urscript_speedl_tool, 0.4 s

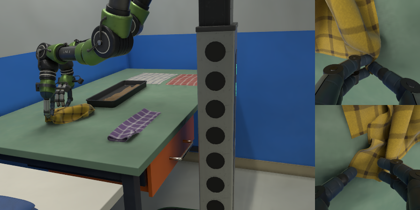R -453 375 1353, -11 84 -53, -17 -54 -83, 32, tips 0 -25 146, 12 24 147, -12 24 147. L -453 355 1161, -19 96 23, 14 26 -96, 0, tips 0 10 145, 12 -2 147, -12 -2 146. Base. Camera 1204, -1 28 96, 100 5 0

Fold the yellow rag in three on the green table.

speedl(in_tool([0.000, 0.000, 0.000, 0.00, 0.00, 0.00]), a=5) # right
rq_move(177) # right
set_thumb([0.000, 0.000, 0.000]) # right
set_index([0.000, 0.000, 0.000]) # right
set_middle([0.000, 0.000, 0.000]) # right
speedl(in_tool([-0.033, 0.025, 0.002, 0.02, 0.06, 0.60]), a=5) # left
rq_move(255) # left
set_thumb([0.000, 0.000, 0.000]) # left
set_index([0.000, 0.000, 0.000]) # left
set_middle([0.000, 0.000, 0.000]) # left
set_base([0.000, 0.000, 0.000])
